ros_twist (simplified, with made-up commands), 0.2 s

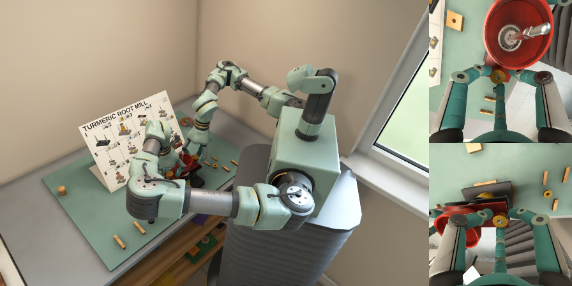R 394 -99 161, 8 14 -99, -93 -33 -13, 34, tips 0 -25 146, 22 12 147, -21 12 146. L 458 22 162, -8 -15 -98, -94 -33 13, 35, tips 0 25 146, 23 -13 147, -22 -13 147. Base. Camera 165 700 986, 14 -73 -67, -97 -25 6

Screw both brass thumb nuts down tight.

right_twist: {linear: {x: 0.000, y: 0.000, z: 0.000}, angular: {x: 0.00, y: 0.00, z: 0.00}}
right_gripper: {position: 0.024}
right_thumb: {thumb_x: 0.000, thumb_y: 0.027, thumb_z: -0.001}
right_index: {index_x: -0.025, index_y: -0.009, index_z: 0.000}
right_middle: {middle_x: 0.021, middle_y: -0.007, middle_z: 0.000}
left_twist: {linear: {x: 0.003, y: -0.002, z: -0.001}, angular: {x: 0.00, y: 0.00, z: 0.00}}
left_gripper: {position: 0.029}
left_thumb: {thumb_x: 0.000, thumb_y: -0.021, thumb_z: 0.000}
left_index: {index_x: 0.000, index_y: 0.000, index_z: 0.000}
left_middle: {middle_x: 0.021, middle_y: 0.015, middle_z: 0.000}
cmd_vel: {linear: {x: 0.000, y: 0.000}, angular: {z: 0.00}}
